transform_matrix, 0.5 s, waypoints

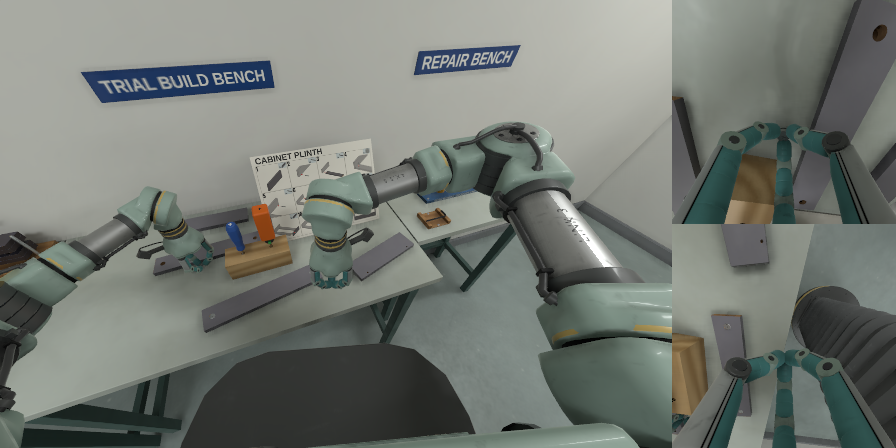R 383 -13 150, 0 0 -100, -100 6 0, 0, tips 0 -7 146, 7 4 147, -6 5 147. L 531 382 47, 2 2 -100, 49 87 3, 9, tips 0 12 147, 12 -7 147, -11 -6 147. Base. Camera 108 -4 622, 70 -5 -71, -7 -100 0
right matrix: -0.061 -0.998 0.004 0.383 -0.998 0.061 0.000 -0.013 -0.001 -0.004 -1.000 0.150; gripper: 0.000; thumb: 0.000 -0.007 0.146; index: 0.007 0.004 0.147; middle: -0.006 0.005 0.147
left matrix: -0.869 0.494 0.024 0.531 0.495 0.869 0.019 0.382 -0.012 0.029 -1.000 0.047; gripper: 0.009; thumb: 0.000 0.012 0.147; index: 0.012 -0.007 0.147; middle: -0.011 -0.006 0.147
base: 0.000 0.000 0.000

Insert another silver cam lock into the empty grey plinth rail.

right matrix: -0.061 -0.998 0.004 0.382 -0.998 0.061 0.000 -0.013 0.000 -0.004 -1.000 0.150; thumb: 0.000 -0.004 0.145; index: 0.002 0.002 0.144; middle: 0.000 0.002 0.144
left matrix: -0.203 0.968 0.151 0.557 0.979 0.194 0.067 0.488 0.035 0.161 -0.986 0.063; gripper: 0.000; thumb: 0.000 0.006 0.144; index: 0.004 -0.002 0.143; middle: -0.004 -0.002 0.143
